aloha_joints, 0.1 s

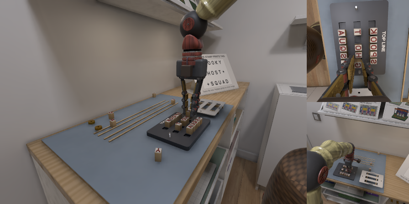R joints -24 -10 32 107 0 51 -88, 425 177 69, 0 -1 -100, 92 38 -1, 17. Torso joints 91. Camera 68 533 261, 83 -47 -31, -50 -86 -3
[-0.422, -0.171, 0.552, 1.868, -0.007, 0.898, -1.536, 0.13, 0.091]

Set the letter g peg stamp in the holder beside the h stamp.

[-0.422, -0.168, 0.555, 1.868, -0.007, 0.891, -1.536, 0.09, 0.091]
